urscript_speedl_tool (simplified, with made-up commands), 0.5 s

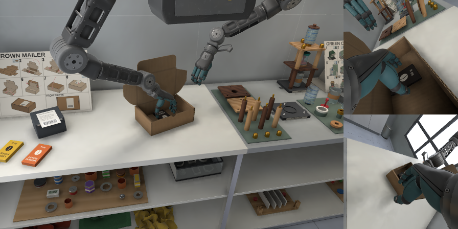R 174 599 1230, -11 99 7, -52 1 -86, 41, tips 15 19 124, 21 75 126, 4 75 126, -12 76 122. L 3 720 1107, 0 100 1, -84 1 -55, 76, tips 15 -1 124, 21 -92 125, 4 -92 125, -13 -92 121. Base. Camera 762, 3 55 84, 100 -5 0

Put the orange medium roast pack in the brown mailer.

right: speedl(in_tool([0.000, 0.000, 0.000, 0.00, 0.00, 0.00]), a=5)
right: rq_move(144)
right: set_thumb([0.000, 0.000, 0.000])
right: set_index([0.000, 0.000, 0.000])
right: set_middle([0.000, 0.000, 0.000])
right: set_ring([0.000, 0.000, 0.000])
left: speedl(in_tool([0.029, 0.147, -0.139, 0.45, 0.01, -0.05]), a=5)
left: rq_move(54)
left: set_thumb([0.000, 0.000, 0.000])
left: set_index([0.000, 0.000, 0.000])
left: set_middle([0.000, 0.000, 0.000])
left: set_ring([0.000, 0.000, 0.000])
set_base([0.000, 0.000, 0.000])
